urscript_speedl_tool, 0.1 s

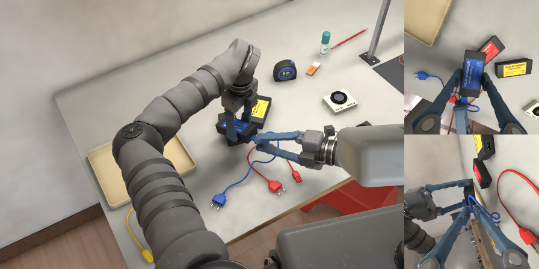R 90 909 701, -89 22 39, 17 97 -15, 8. L 36 922 764, -2 100 1, 63 1 78, 49. Camera 1010, -6 78 63, 100 7 0

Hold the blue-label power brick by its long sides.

speedl(in_tool([0.009, 0.004, 0.019, 0.00, 0.00, 0.00]), a=5) # right
rq_move(255) # right
speedl(in_tool([0.000, 0.000, 0.000, 0.00, 0.00, 0.00]), a=5) # left
rq_move(190) # left
